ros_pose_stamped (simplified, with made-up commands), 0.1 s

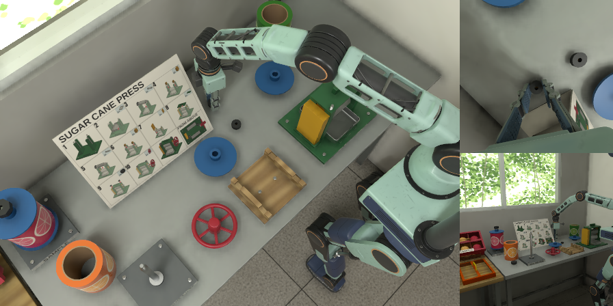R 632 229 806, -1 0 -100, -97 25 1, 29. Base. Camera 42 625 1982, 32 -25 -91, -63 -78 -1
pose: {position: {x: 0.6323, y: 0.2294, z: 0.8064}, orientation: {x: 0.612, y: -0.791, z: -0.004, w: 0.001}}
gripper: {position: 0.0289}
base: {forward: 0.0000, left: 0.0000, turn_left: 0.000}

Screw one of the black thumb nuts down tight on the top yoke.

pose: {position: {x: 0.6285, y: 0.2270, z: 0.8274}, orientation: {x: 0.625, y: -0.780, z: -0.004, w: 0.001}}
gripper: {position: 0.0209}
base: {forward: 0.0000, left: 0.0001, turn_left: 0.000}
